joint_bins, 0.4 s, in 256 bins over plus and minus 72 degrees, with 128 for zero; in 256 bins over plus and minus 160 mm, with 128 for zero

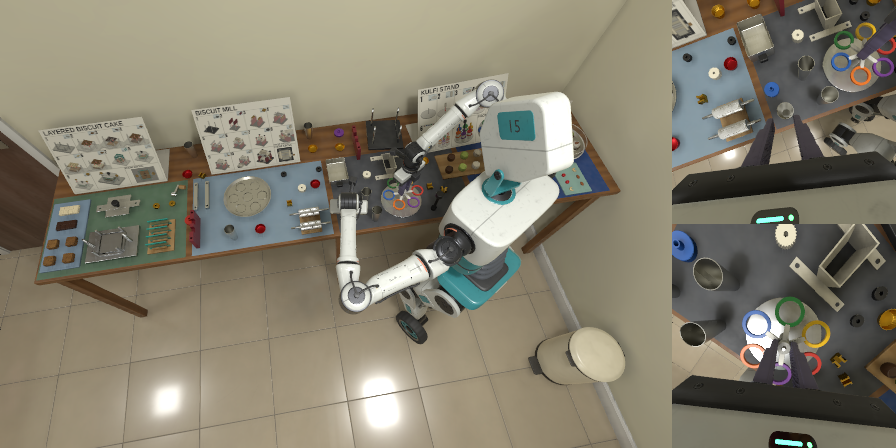R joints 121 1 -126 100 -59 55 79, 385 15 882, 0 0 -100, 1 -100 0, 22. L joints 102 80 -94 122 -83 74 -1, 426 294 964, 27 -25 -93, -68 -73 0, 36. Torso joints 334. Base. Camera -60 744 2175, 35 -28 -89, -65 -76 -2

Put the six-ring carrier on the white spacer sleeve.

126 127 127 128 127 126 129 0 128 128 128 128 128 128 128 71 128 128 128 128
